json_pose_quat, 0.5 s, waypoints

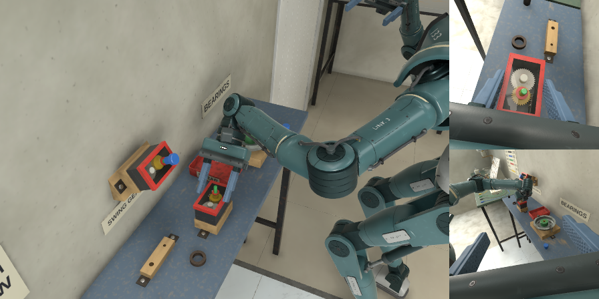R 329 -50 1146, 14 96 -25, 99 -13 8, 110. L 381 570 887, -18 69 -70, 97 24 -2, 58. Camera -31 1033 1530, 49 -60 -64, -78 -63 0
{"right": {"position": [0.329, -0.050, 1.146], "rotation": [0.380, -0.577, -0.540, -0.480], "gripper": 0.110}, "left": {"position": [0.381, 0.570, 0.887], "rotation": [0.311, -0.569, -0.725, -0.233], "gripper": 0.058}}

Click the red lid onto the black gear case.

{"right": {"position": [0.329, -0.049, 1.146]}, "left": {"position": [0.382, 0.570, 0.874], "rotation": [0.306, -0.568, -0.727, -0.236], "gripper": 0.048}}
